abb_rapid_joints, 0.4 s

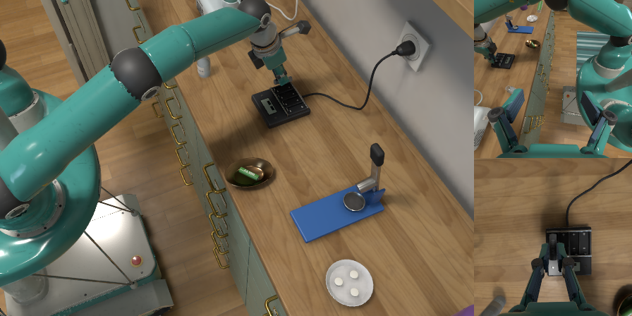R joints -16 61 47 152 -59 23, 734 -61 74, 36 0 -93, 1 -100 1, 13. L joints 3 -13 117 31 71 81, 356 146 287, 12 -75 -65, -99 -10 -6, 96. Torso joints 529. Camera 327 -723 903, 21 49 -84, 92 -40 0
T_ROB_R: MoveAbsJ [-16.1,60.8,46.5,151.8,-58.5,23.5], vmax, fine, tool0;
T_ROB_R: g_MoveTo 12.9;
T_ROB_L: MoveAbsJ [2.5,-12.9,117.3,30.5,71.3,81.0], vmax, fine, tool0;
T_ROB_L: g_MoveTo 96.0;
Set_torso [528.7];

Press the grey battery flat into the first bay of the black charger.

T_ROB_R: MoveAbsJ [-15.6,61.6,47.4,151.3,-56.9,24.0], vmax, fine, tool0;
T_ROB_R: g_MoveTo 0.0;
T_ROB_L: MoveAbsJ [2.6,-12.9,117.3,30.6,71.3,80.9], vmax, fine, tool0;
